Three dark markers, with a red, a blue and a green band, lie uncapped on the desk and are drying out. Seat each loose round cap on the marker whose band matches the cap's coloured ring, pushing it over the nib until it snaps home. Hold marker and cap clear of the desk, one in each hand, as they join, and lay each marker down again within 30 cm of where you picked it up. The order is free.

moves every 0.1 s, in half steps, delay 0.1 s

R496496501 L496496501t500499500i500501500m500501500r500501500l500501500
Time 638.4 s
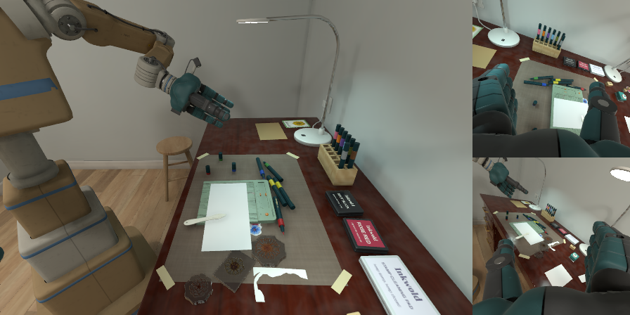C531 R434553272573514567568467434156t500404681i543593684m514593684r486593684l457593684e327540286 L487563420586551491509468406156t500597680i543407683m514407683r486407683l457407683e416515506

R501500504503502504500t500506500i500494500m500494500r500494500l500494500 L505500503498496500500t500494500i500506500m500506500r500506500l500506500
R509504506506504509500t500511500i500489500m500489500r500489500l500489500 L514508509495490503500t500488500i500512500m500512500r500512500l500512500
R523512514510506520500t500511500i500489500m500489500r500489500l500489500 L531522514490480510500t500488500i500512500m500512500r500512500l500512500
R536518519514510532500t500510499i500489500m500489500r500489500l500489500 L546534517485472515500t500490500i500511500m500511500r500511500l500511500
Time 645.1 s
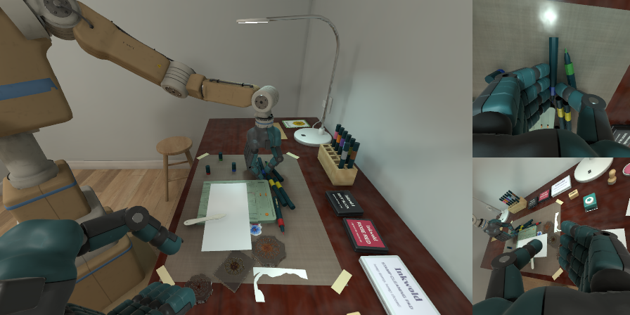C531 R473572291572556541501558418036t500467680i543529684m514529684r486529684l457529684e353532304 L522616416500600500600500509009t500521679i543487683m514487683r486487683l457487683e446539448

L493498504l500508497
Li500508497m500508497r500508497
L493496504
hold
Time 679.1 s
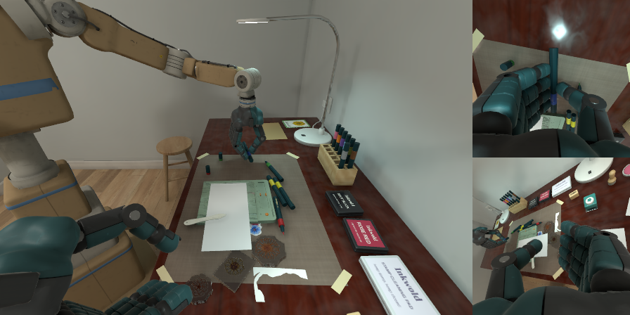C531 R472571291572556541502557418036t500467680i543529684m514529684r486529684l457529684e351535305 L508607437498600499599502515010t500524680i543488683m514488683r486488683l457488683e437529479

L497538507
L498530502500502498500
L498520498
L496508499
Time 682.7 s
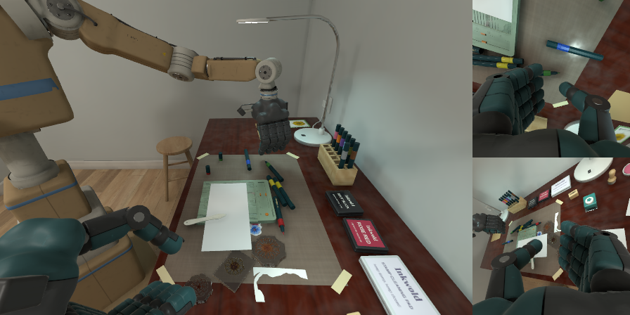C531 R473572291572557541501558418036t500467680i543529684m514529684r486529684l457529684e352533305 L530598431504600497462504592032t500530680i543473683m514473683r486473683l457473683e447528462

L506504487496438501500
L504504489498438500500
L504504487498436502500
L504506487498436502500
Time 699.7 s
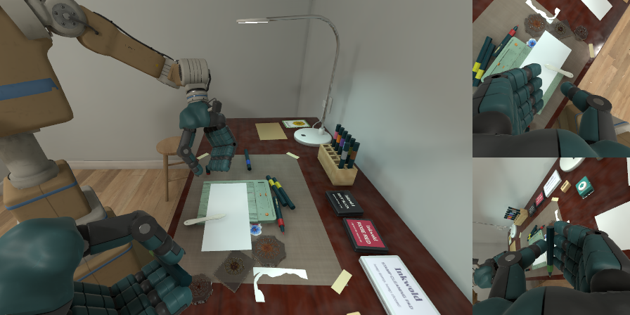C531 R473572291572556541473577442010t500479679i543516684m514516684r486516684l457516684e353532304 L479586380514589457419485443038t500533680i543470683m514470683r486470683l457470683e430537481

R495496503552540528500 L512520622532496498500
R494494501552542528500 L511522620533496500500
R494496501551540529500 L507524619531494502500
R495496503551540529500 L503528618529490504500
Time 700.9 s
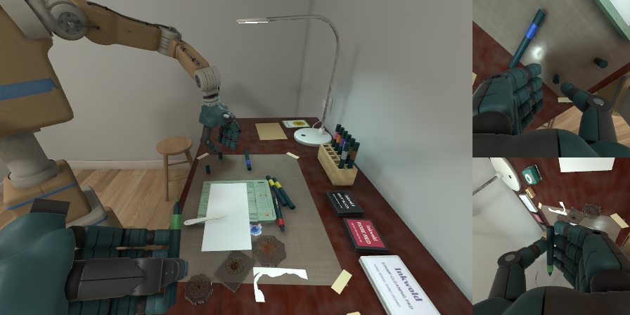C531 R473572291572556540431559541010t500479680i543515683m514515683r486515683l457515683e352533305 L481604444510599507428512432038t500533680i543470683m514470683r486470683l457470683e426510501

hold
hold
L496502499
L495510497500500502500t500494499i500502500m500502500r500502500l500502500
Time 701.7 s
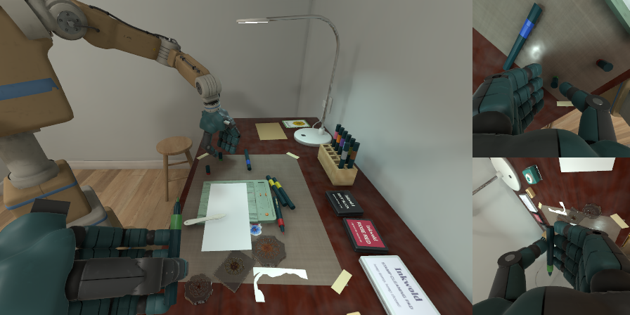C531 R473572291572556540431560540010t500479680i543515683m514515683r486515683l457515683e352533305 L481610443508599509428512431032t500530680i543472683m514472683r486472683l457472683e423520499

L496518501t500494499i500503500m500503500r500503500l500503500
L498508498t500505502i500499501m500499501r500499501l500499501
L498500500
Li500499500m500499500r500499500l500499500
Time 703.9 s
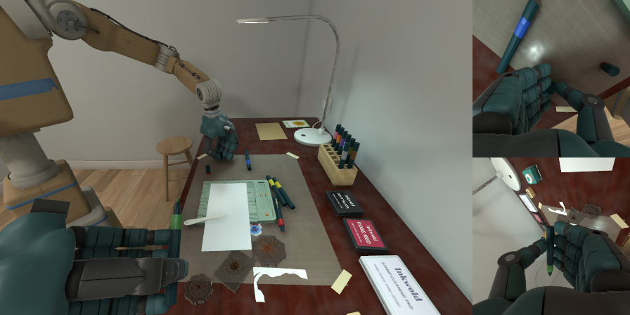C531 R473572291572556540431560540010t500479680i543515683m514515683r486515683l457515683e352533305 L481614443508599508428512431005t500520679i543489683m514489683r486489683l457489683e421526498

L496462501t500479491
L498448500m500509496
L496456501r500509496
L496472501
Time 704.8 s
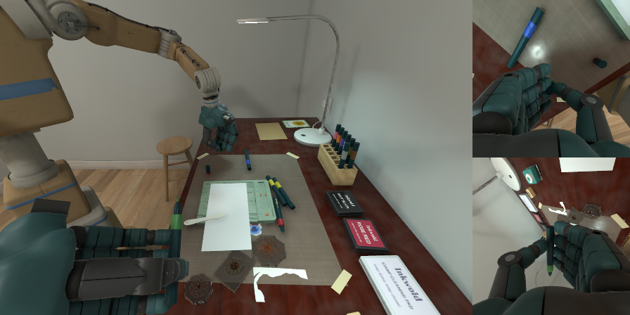C531 R473572291572556540431560540010t500479680i543515683m514515683r486515683l457515683e352533305 L481604443508599508428512431003t500518679i543489683m514489683r486489683l457489683e426513500

L502482471495504497500
L506470448491506494500
L508462427486506493500
L508452409484508491500
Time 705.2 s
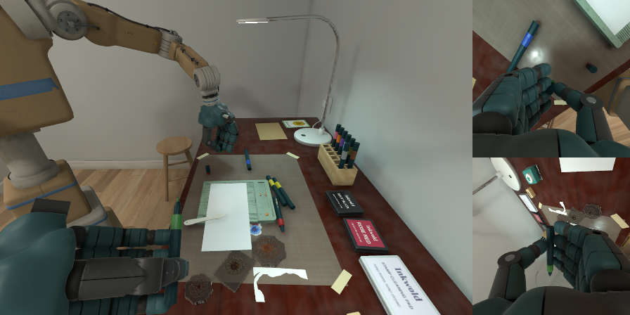C531 R473572291572556540431560540010t500479680i543515683m514515683r486515683l457515683e352533305 L482600435512599502426510433003t500518679i543489683m514489683r486489683l457489683e428514498

L508444395480508490500
L505442391478508490500
L501442392476506491500
L499442390472504493500
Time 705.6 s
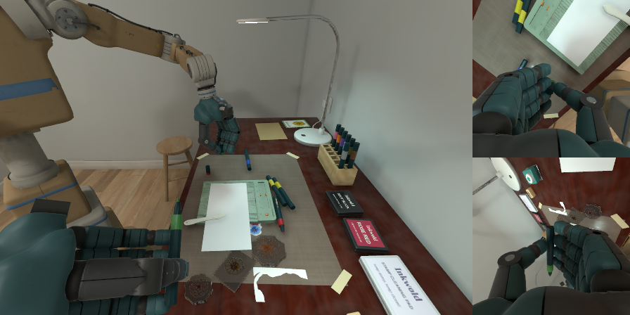C531 R473572291572556540431560540010t500479680i543515683m514515683r486515683l457515683e352533305 L484589411518598487423506436003t500518679i543489683m514489683r486489683l457489683e432519491

L497442391470502494500
L493444391471502496500
L491444392471500498500
L489442390469500500500
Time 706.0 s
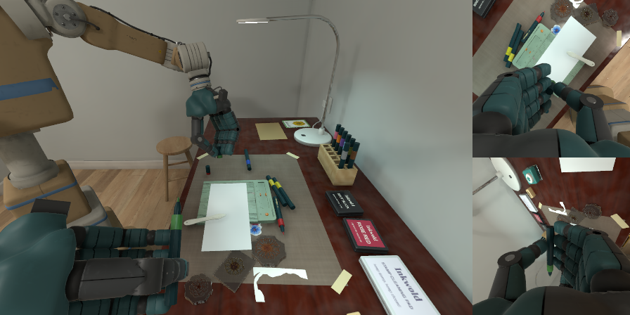C531 R473572291572556540431560540010t500479680i543515683m514515683r486515683l457515683e352533305 L484579389521593469422497437003t500518679i543489683m514489683r486489683l457489683e435525485

L487442391468498502500
L485442391468498504500t500482492r500510495
L485444393469498506500
L483444393469496508500
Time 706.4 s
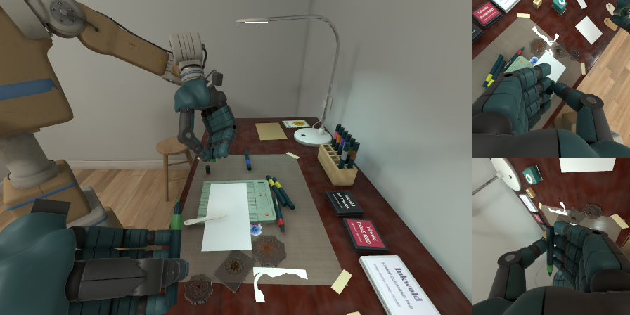C531 R473572291572556540431560540010t500479680i543515683m514515683r486515683l457515683e352533305 L482567364520584449423481439003t500518679i543489683m514489683r486489683l457489683e438536471

L479442394469496508500
L478444398471498510500
L479450404475500509500
L482464418481500506500
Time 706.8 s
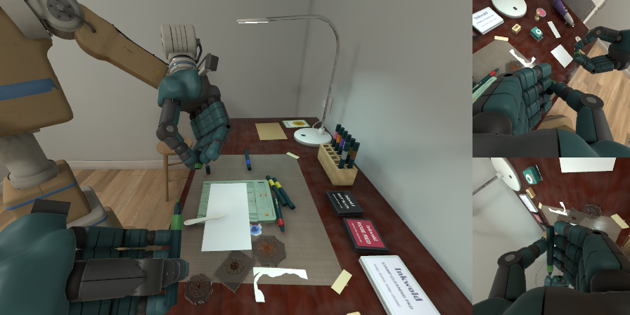C531 R473572291572556540431560540010t500479680i543515683m514515683r486515683l457515683e352533305 L478554338515571431427460444003t500518679i543489683m514489683r486489683l457489683e439547448

L485478432487498505500
L490494451493498504500
L495506466496500501500
L496508478
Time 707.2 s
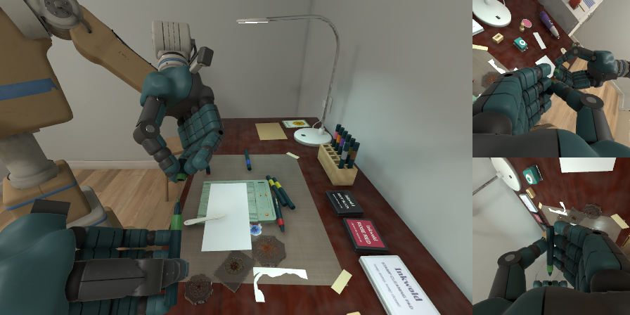C531 R473572291572556540431560540010t500479680i543515683m514515683r486515683l457515683e352533305 L476551324513566426429453447003t500518679i543489683m514489683r486489683l457489683e437552437

L496506489
L497500495
L498498498
Rt500519493
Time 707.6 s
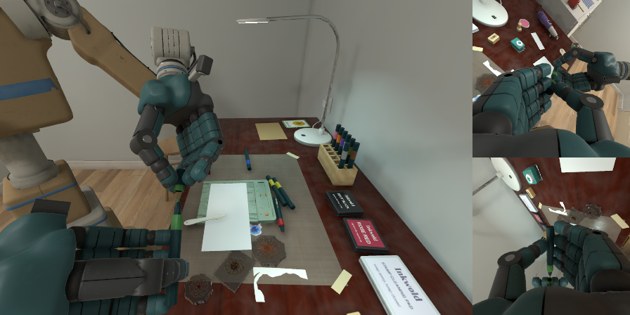C531 R473572291572556540431560540010t500479680i543515683m514515683r486515683l457515683e352533305 L476553321512565425429453448003t500518679i543489683m514489683r486489683l457489683e435554433

hold
hold
L498498498
L497502495
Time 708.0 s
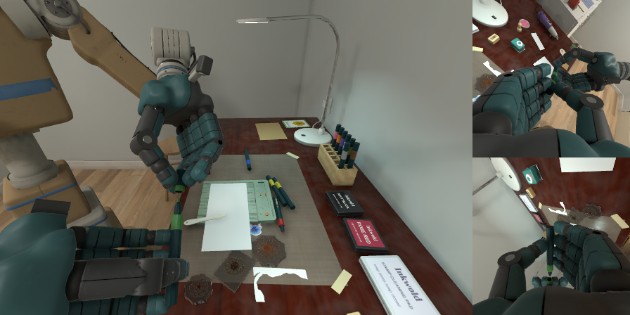C531 R473572291572556540431560540010t500479680i543515683m514515683r486515683l457515683e352533305 L476553321512565425429453448003t500518679i543489683m514489683r486489683l457489683e435554433

L496506489
L497510482
L496510480
L496510480
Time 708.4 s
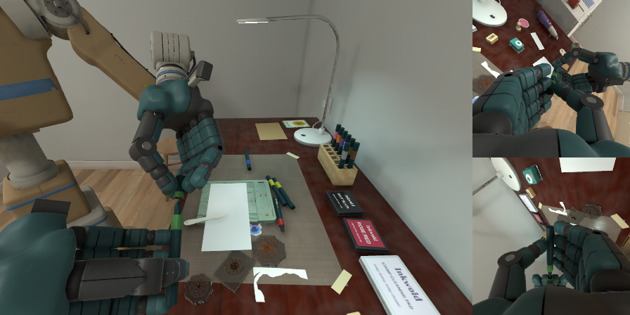C531 R473572291572556540431560540010t500479680i543515683m514515683r486515683l457515683e352533305 L476555318512565425429453448003t500518679i543489683m514489683r486489683l457489683e433555430

L497510482
L498510482t500483493r500511495
L498508480
L497508482
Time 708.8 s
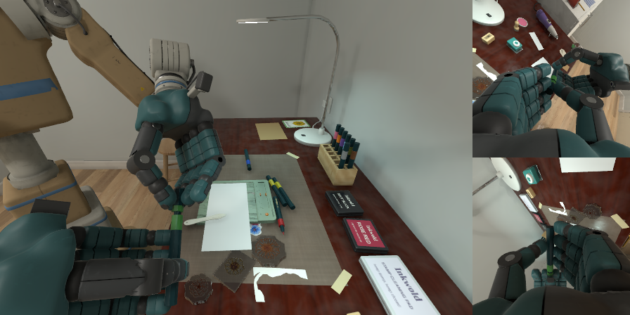C531 R473572291572556540431560540010t500479680i543515683m514515683r486515683l457515683e352533305 L476558314512565425429453448003t500518679i543489683m514489683r486489683l457489683e431557425

L497508482
L497510482
L497508484
hold
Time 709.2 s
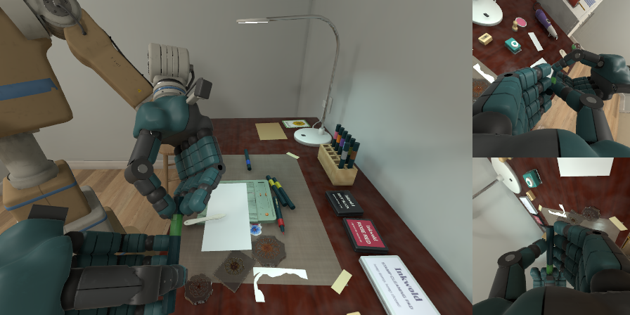C531 R473573289572557539431559541010t500479680i543515683m514515683r486515683l457515683e352533305 L476560311513565425429453448002t500517679i543490683m514489683r486490683l457490683e429558422

Rt500521490i500491496m500491496r500491496l500491496 Lt500482492r500508497
hold
hold
L497500496
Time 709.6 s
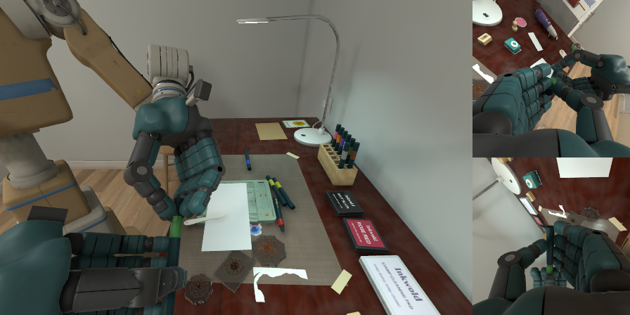C531 R473573289572557539431559541010t500479680i543515683m514515683r486515683l457515683e352533305 L476560311513565425429453448001t500517678i543489683m514489683r486489683l457489683e429558421

L499496504
L498492511
L497490515
L496490513
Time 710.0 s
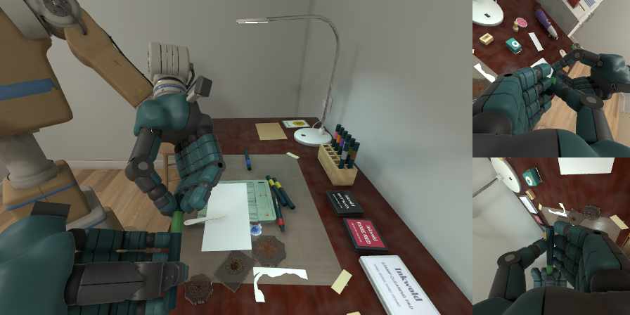C531 R473572290572557540431559541010t500479679i543515683m514515683r486515683l457515683e352533305 L476559313513565425429453448002t500517678i543489683m514489683r486489683l457489683e430558423

L497492507t500484493i500508497m500508497r500508497l500507497
Lt500488496i500506498m500506498r500506498l500505498
Lt500486494m500507497r500507497l500506497
Lt500484493i500508497m500508497r500508497l500508497
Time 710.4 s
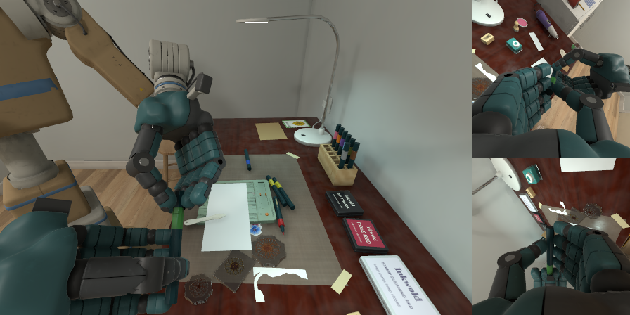C531 R473572291572556540431560540010t500479679i543515683m514515683r486515683l457515683e352533305 L476558314513565425429453448002t500517678i543489683m514489683r486489683l457489683e431558424

Lt500481491m500509496r500509496
Lt500486494i500506497m500507497r500507497l500506497
Lt500495498i500502499m500502499r500502499l500502499
L496498501t500501500i500499500m500499500r500499500l500499500
L498498498t500501500i500499500m500498500r500499500l500499500
Lt500502500i500498500m500498500r500498500l500498500
L498490509t500502500i500497500m500497500r500497500l500497500
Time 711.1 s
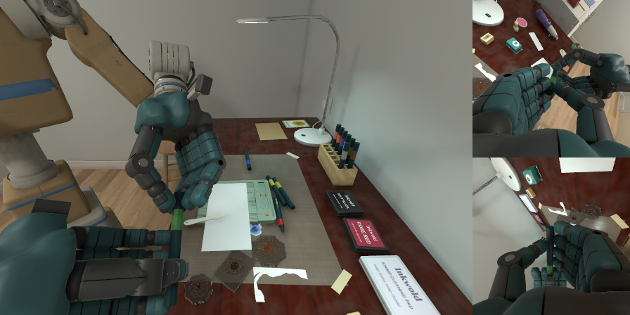C531 R473572291572557540431560540010t500479679i543515683m514515683r486515683l457515683e352533305 L476559313512565425429453448006t500519679i543488683m514488683r486488683l457488683e430558424

R493494504500498498500 L497486517t500506500i500493500m500492500r500492500l500493500
R493494504491492494500 L497482525t500514501i500486500m500484500r500485500l500486500
R493496504477482488500 L495480525t500517501m500487500
R495494503459466478500 L495484517t500511501i500492500r500492500l500492500
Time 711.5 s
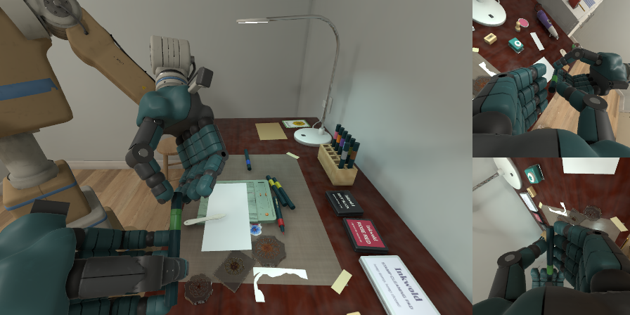C531 R473572291572556540431564534010t500479679i543515683m514515683r486515683l457515683e352533305 L476556317513565425429453447024t500527680i543477683m514477683r486477683l457477683e432556427

R495494503443454468500 L495492507t500503500
R494496501433448462500 L493506495498502502500t500498500m500499500
R493496504431446459500 L489520486495506503500
R495494503431444459500 L484536479493508504500
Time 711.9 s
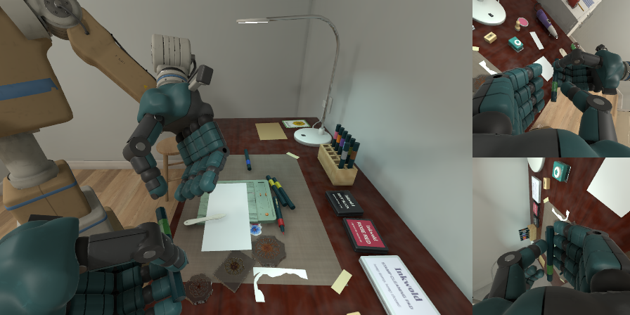C531 R473572291572557541447582478010t500479679i543515683m514515683r486515683l457515683e353532305 L475557318511564424429452449035t500533680i543472683m514472683r486472683l457472683e433556430

R495494503429444461500 L481546475491508506500
R494494501436450466500 L480548473491508506500
R493496504447458470500 L482546473491506506500
R493494504468474480500 L486538470493504504500
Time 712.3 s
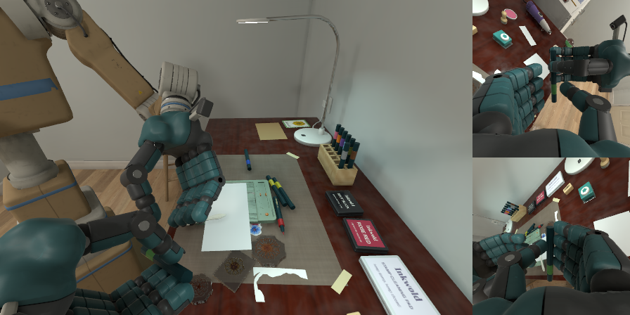C531 R473572291572557541494563423010t500479679i543515683m514515683r486515683l457515683e353533305 L471568311503559419428445457034t500532680i543472683m514472683r486472683l457472683e425562427

R493496504484488491500 L492530469
R495494503493494495500 L495524466498502500500
L497522464
L496516470
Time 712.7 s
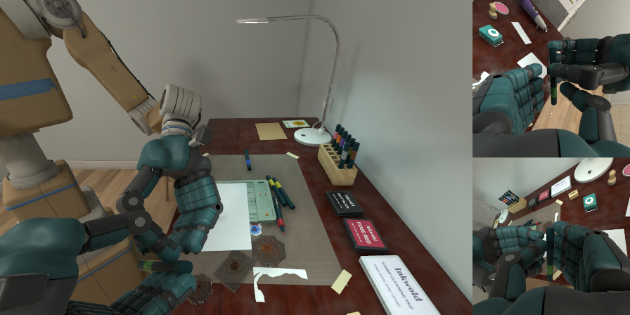C531 R473572291572556541502557418010t500479679i543515683m514515683r486515683l457515683e352533305 L471575305501557418428443460034t500532680i543472683m514472683r486472683l457472683e422564422

L496510478
L498504490
L497500496
L498498498
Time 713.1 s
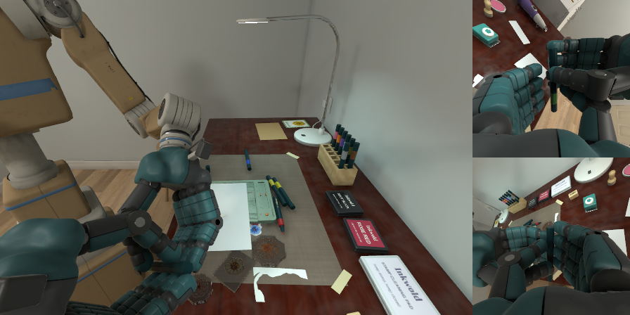C531 R473572291572556541502557418010t500479679i543515683m514515683r486515683l457515683e352533305 L471578300501557418428443460034t500532680i543472683m514472683r486472683l457472683e421564417

hold
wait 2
Lt500496500i500505500m500505500r500505500l500505500
hold
Li500505500m500505500r500505500l500505500
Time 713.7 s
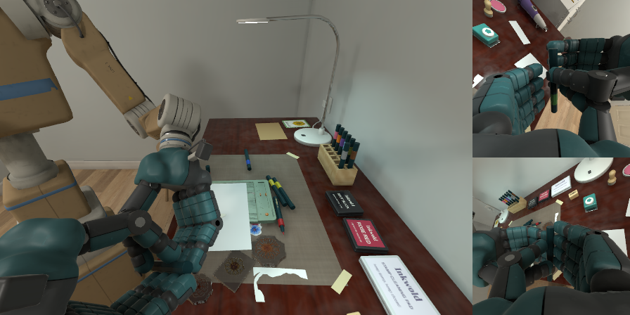C531 R473572291572556541502557418010t500479679i543515683m514515683r486515683l457515683e352533305 L471578300501557418428443460030t500530680i543474683m514474683r486474683l457474683e421564417

Lt500496500i500505500m500505500r500505500l500505500
L496496501t500496500i500505500m500505500r500505500l500505500
Li500505500m500505500r500505500l500505500
Lt500496500i500505500m500505500r500505500l500505500
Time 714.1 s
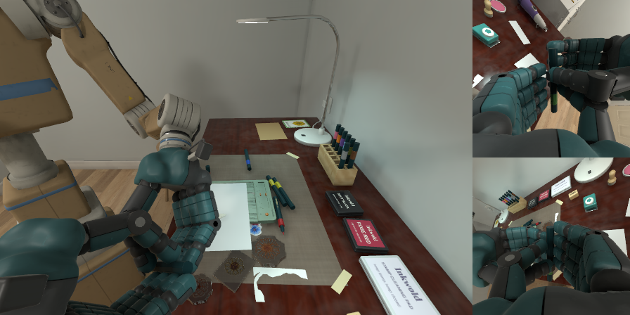C531 R473572291572556541502557418010t500479679i543515683m514515683r486515683l457515683e352533305 L471578300501557418428443460019t500526680i543481683m514481683r486481683l457481683e420564417

Lt500501500i500505500m500505500r500505500l500505500
Li500505500m500505500r500505500l500505500
Li500505500m500505500r500505500l500505500
Li500499500m500505500r500505500l500505500
Li500499500m500505500r500505500l500505500
Li500501500m500501500r500501500l500501500
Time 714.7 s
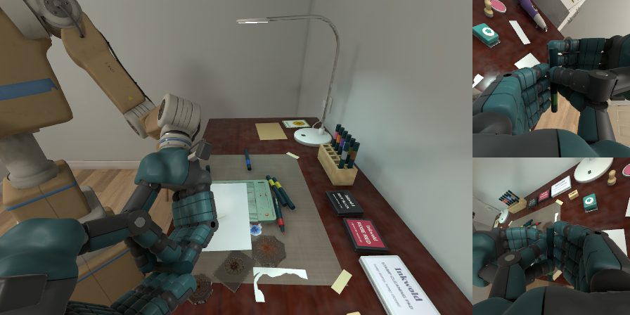C531 R473572291572556541502557418010t500479679i543515683m514515683r486515683l457515683e352533305 L471578300501557418428443460014t500527680i543488684m514488684r486488684l457488684e421564417

Lt500492497i500503498m500503498r500503498l500503498
Lt500483494i500507497m500507497r500507497l500507497
Lt500478491i500509496m500509496r500509496l500509496
Lt500480492r500509496l500509496
Li500509496m500509496
Lr500510496
Ll500509496
hold
Rt500510496i500495498m500495498r500495498l500495498
Rt500499500i500499500m500499500r500499500l500499500
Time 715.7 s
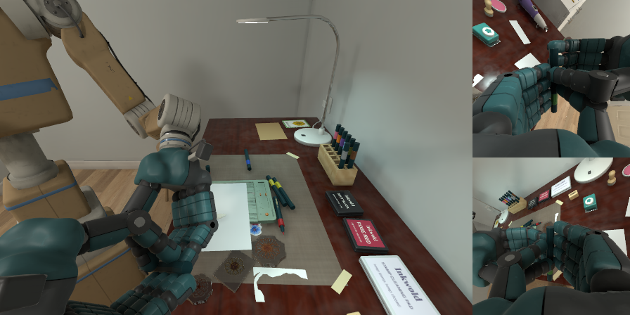C531 R473572291572556541502557418010t500479679i543515683m514515683r486515683l457515683e352533305 L471578300501557418428443459009t500524679i543489683m514489683r486489683l457489683e420564417

Ri500501500m500501500r500501500l500501500
Rt500499500i500502500m500502500r500502500l500502500
Rt500499500i500503500m500503500r500503500l500503500
Rt500498500i500503500m500503500r500503500l500503500
Rt500491500i500510500m500510500r500510500l500510500
Rt500487500i500511500m500511500r500511500l500511500
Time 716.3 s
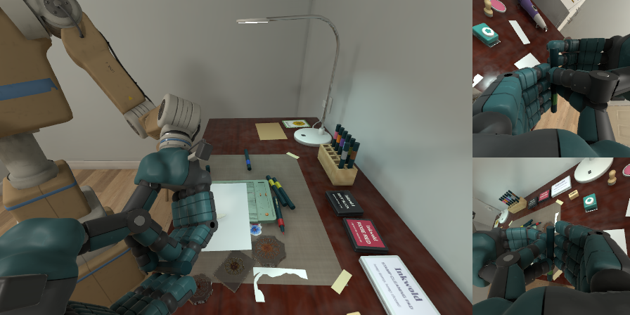C531 R473572291572556541502557418016t500476680i543518683m514518683r486518683l457518683e352533305 L471578300501557418428443460009t500524679i543489683m514489683r486489683l457489683e420564417

Rt500491500
Rt500497500
hold
hold
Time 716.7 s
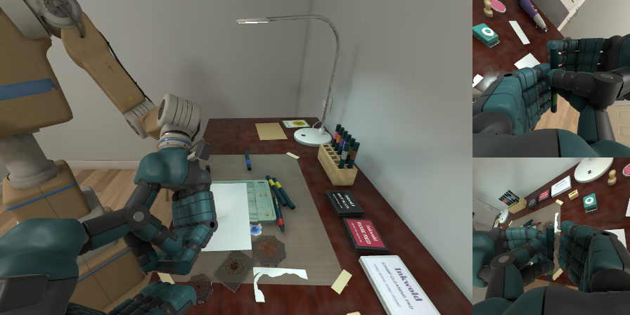C531 R473572291572556541502557418036t500467680i543529683m514529683r486529683l457529683e352533305 L471578300501557418428443460009t500524679i543489683m514489683r486489683l457489683e420564417

hold
L498496500
L503500504
L507504507
L515512513502500500500
L527520523504502499500
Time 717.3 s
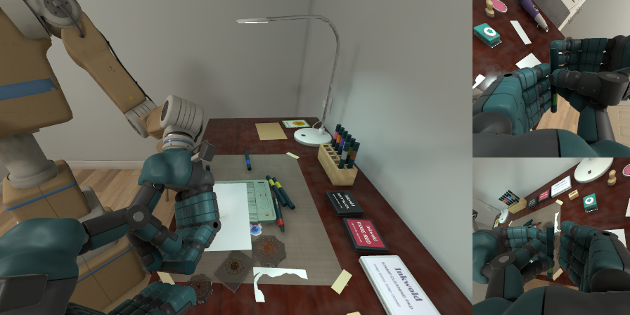C531 R473572291572556541502557418036t500467680i543529683m514529683r486529683l457529683e352533305 L472579301501557418428443460009t500524679i543489683m514489683r486489683l457489683e421564418

L539524541507506496500
L547526562515510495500
L551524582521514494500
L553518595527516491500
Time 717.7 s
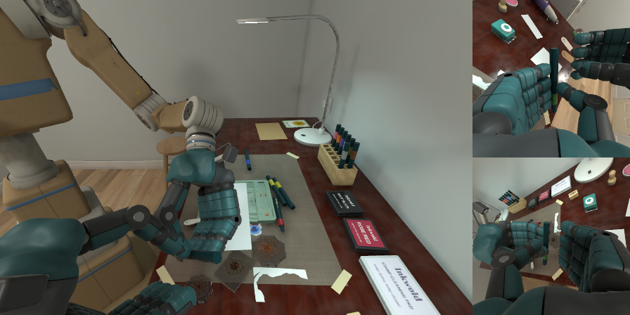C531 R473572291572556541502557418036t500467680i543529683m514529683r486529683l457529683e352533305 L482586312498564423424449459009t500524679i543489683m514489683r486489683l457489683e427560423

L553510606530518488500
L554504610532518488500
L556504609533516490500t500482493i500509496m500509496r500509496l500510495
L556502607531512490500
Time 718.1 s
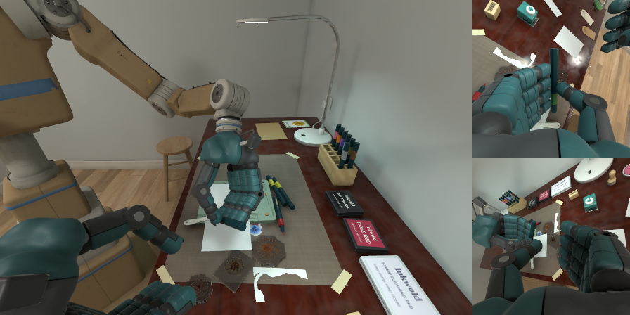C531 R473572291572556541502557418036t500467680i543529683m514529683r486529683l457529683e352533305 L496589339495581442415466461009t500524679i543489683m514489683r486489683l457489683e440549434

L556500609531510490500
L556498609531510490500
L556500609529510490500
L554502610529508490500
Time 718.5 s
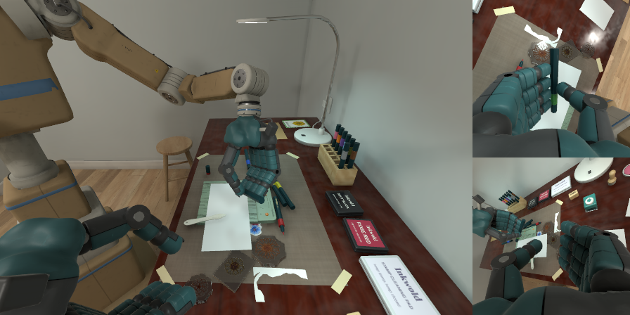C531 R473572291572556541502557418036t500467680i543529683m514529683r486529683l457529683e352533305 L509590363497592461409481462009t500524679i543489683m514489683r486489683l457489683e446541440

L553504612529506492500
L550506610527504493500
L546510611525504493500
L540516612524504495500
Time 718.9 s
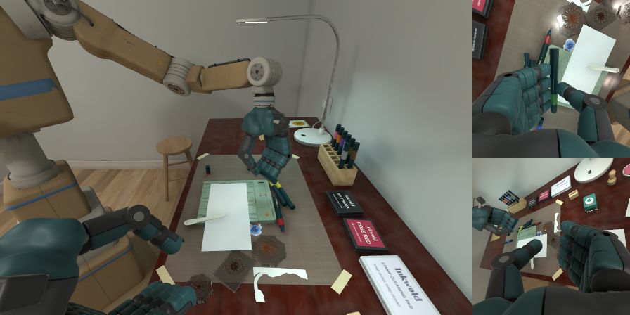C531 R473572291572556541502557418036t500467680i543529683m514529683r486529683l457529683e352533305 L520592385500597477407491463009t500524679i543489683m514489683r486489683l457489683e449536443

L535524613522504498500
L530532612520504498500
L523538608518504498500
L517544595516504499500
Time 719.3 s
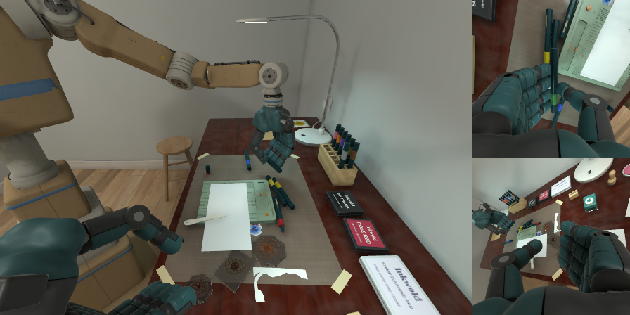C531 R473572291572556541502557418036t500467680i543529683m514529683r486529683l457529683e352533305 L528599410500600492406497466009t500524679i543489683m514489683r486489683l457489683e450531447

L508550574512504498500
L502552551508502498500
L496548529506502499500
L494536509
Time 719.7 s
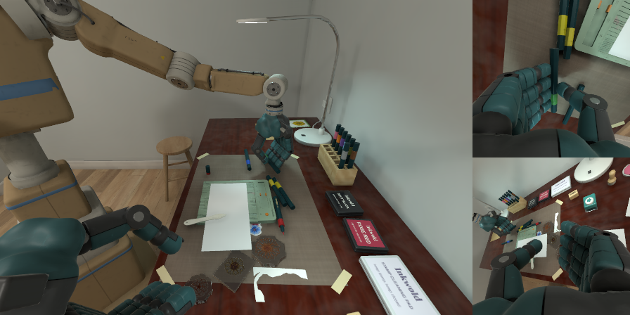C531 R473572291572556541501557418036t500467680i543529683m514529683r486529683l457529683e352533305 L531610425499600499405499468009t500524679i543489683m514489683r486489683l457489683e451531447

L492526500
L494514499
L494504499
hold
